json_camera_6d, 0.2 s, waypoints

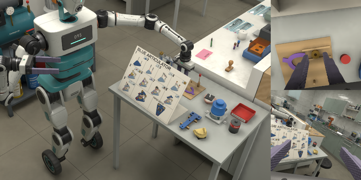R -373 -117 1624, 99 2 16, 13 45 -88, 128. L 288 -57 2148, -5 77 64, -71 -48 52, 37. Base. Camera 2218, 5 -77 -64
{"right": {"position": [-0.373, -0.117, 1.624], "rotation": [0.091, -0.893, -0.442, 0.135, 0.451, -0.883], "gripper": 0.128}, "left": {"position": [0.288, -0.057, 2.148], "rotation": [-0.704, 0.426, -0.568, -0.708, -0.480, 0.518], "gripper": 0.037}, "base": [0.000, 0.000, 0.000]}

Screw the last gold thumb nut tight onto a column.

{"right": {"position": [-0.373, -0.117, 1.624], "rotation": [0.091, -0.892, -0.442, 0.135, 0.451, -0.883], "gripper": 0.128}, "left": {"position": [0.288, -0.054, 2.151], "rotation": [-0.706, 0.425, -0.566, -0.706, -0.481, 0.520], "gripper": 0.037}, "base": [0.000, 0.000, 0.000]}
